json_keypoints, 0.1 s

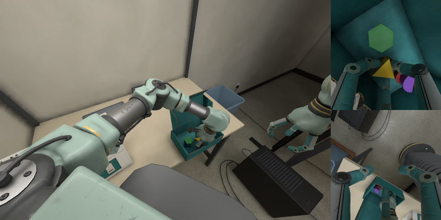R 507 -264 262, 0 0 -100, -86 51 0, 60, tips 0 -38 147, 33 19 147, -33 19 147. L 510 14 41, 12 17 -98, 59 78 21, 26, tips 0 19 146, 19 -10 146, -21 -11 145. Base. Camera 99 32 676, 62 29 -73, 42 -91 0
{"right": {"points": [507.6, -264.6, 381.8, 541.8, -284.7, 261.7, 472.9, -244.1, 261.9], "thumb": [0.0, -38.0, 147.0], "index": [33.0, 18.8, 146.5], "middle": [-32.9, 19.0, 146.9]}, "left": {"points": [495.4, -7.1, 158.5, 523.6, 31.7, 46.1, 496.3, -4.5, 36.4], "thumb": [0.0, 18.7, 146.0], "index": [19.3, -10.0, 145.7], "middle": [-20.5, -10.9, 145.5]}, "base": [0.0, 0.0, 0.000]}

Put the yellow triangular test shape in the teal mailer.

{"right": {"points": [507.8, -264.5, 381.7, 542.1, -284.7, 261.6, 473.0, -244.0, 261.8], "thumb": [0.0, -38.1, 147.0], "index": [33.1, 18.8, 146.5], "middle": [-33.1, 19.0, 146.8]}, "left": {"points": [495.5, -7.2, 157.9, 525.2, 33.7, 46.0, 495.0, -6.3, 35.2], "thumb": [0.0, 21.7, 146.0], "index": [22.3, -12.0, 145.7], "middle": [-22.5, -12.9, 145.5]}, "base": [0.0, 0.1, 0.000]}
